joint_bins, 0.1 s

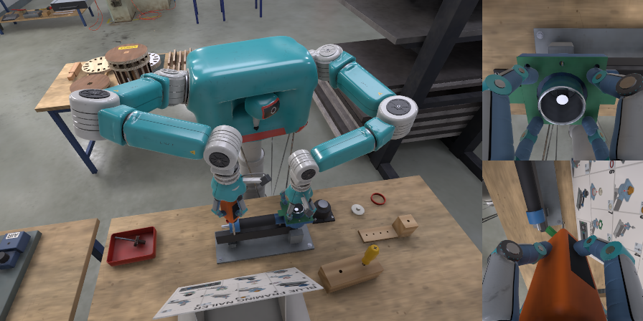R joints 104 54 -89 102 110 -81 124, 443 -167 386, 0 -1 -100, 52 -86 1, 35, tips 0 -24 122, 24 0 122, 0 25 122, -24 0 122. L joints 83 31 -88 103 -98 76 39, 387 59 199, 2 2 -100, 63 -77 0, 71, tips 0 42 123, 42 0 123, 0 -42 123, -42 0 123. Torso joints 582. Base. Camera 822 -202 962, -67 13 -73, 23 97 -5

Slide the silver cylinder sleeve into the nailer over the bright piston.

128 128 128 128 128 128 128 40 128 128 128 128 128 128 128 128 128 128 128 128 132 131 132 132 133 132 129 145 128 128 128 128 128 128 128 128 128 128 128 128 128 128 128 128
